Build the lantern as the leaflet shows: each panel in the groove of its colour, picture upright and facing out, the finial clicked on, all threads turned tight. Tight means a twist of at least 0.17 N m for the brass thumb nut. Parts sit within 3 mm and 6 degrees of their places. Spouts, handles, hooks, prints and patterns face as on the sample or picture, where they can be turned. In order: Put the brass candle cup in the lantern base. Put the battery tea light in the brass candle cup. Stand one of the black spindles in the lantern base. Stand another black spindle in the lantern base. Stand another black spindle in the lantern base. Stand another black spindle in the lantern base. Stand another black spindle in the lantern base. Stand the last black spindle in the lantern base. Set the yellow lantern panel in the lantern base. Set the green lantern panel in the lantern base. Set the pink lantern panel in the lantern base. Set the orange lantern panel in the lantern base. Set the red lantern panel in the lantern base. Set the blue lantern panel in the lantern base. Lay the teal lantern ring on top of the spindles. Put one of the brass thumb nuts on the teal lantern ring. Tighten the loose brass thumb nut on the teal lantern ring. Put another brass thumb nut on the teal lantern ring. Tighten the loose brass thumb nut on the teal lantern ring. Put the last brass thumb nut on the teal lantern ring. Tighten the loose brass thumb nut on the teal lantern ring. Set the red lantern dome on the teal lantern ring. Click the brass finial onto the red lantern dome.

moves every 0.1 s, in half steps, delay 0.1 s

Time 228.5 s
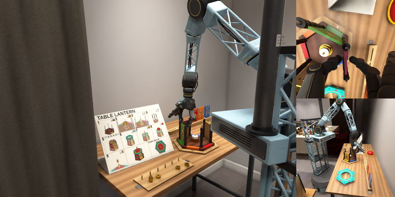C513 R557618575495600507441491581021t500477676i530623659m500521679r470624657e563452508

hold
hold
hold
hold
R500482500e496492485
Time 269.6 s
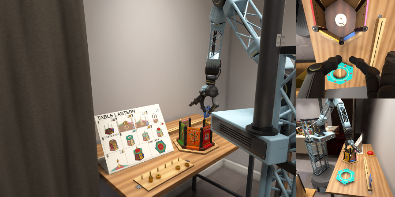C513 R596600585495600506440492580020t500477676i530622660m500520678r470624657e590438509

R532508609502498500500e510546566
R534508611e510550564
R532508611e512552564
R534508611e514556562
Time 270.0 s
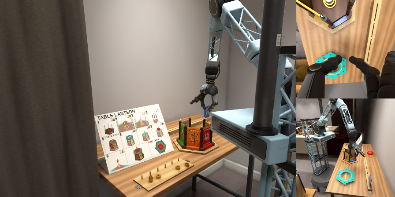C513 R602602608495600506439492579020t500477676i530622660m500520678r470624657e591448523

R534508609502498500500e518558563
R534508611e520562563
R532508611e520564561
R534508611502498502500e522570561
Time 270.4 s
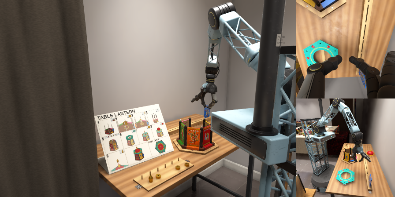C513 R609604630495600506439492579020t500477676i530622660m500520678r470624657e594460536

R534510609e527574560
R534510609
R532510609
R532508609504498501500
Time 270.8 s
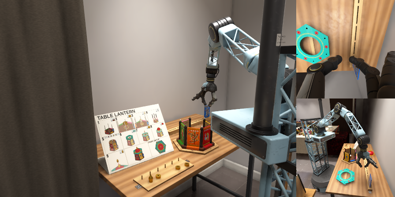C513 R615605652494600506438492578020t500477676i530622660m500520678r470624657e599476548

R531508605
R528506594502498500500
R521506573
R514504550
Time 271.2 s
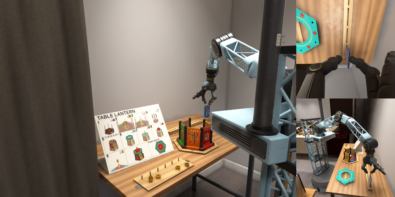C513 R621607672494600506437492577020t500477676i530622660m500520678r470624657e608496560

R507500525
hold
hold
hold
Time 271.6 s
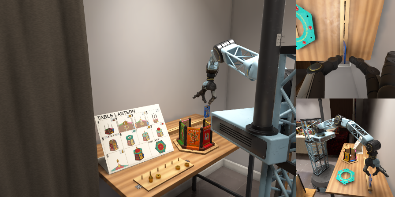C513 R622607677494600506437492577020t500477676i530622660m500520678r470624657e612504563

R500500500
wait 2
R500512502
R500522502502498500500
R500532502
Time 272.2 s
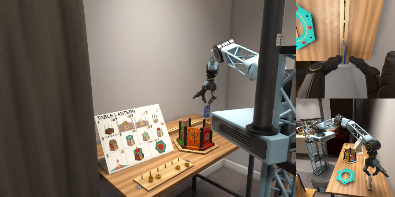C513 R622608677494600507437491577020t500477676i530622660m500520678r470624657e612504563

R500532502
R500534500500500498500
R500534500t500502500i500503497m500498500
R498532500t500505500m500495500
